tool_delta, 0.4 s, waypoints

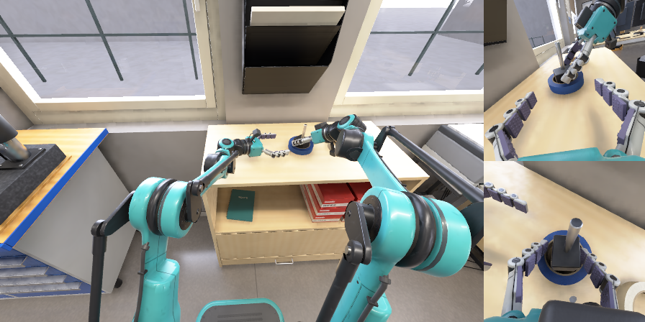R 273 511 676, -33 70 64, 90 3 44, 77. L 174 503 645, 93 15 32, 32 0 -95, 112. Camera 967, 0 69 73, 100 0 0

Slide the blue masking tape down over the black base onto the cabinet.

R490503513497498498498 L499499501500500500500
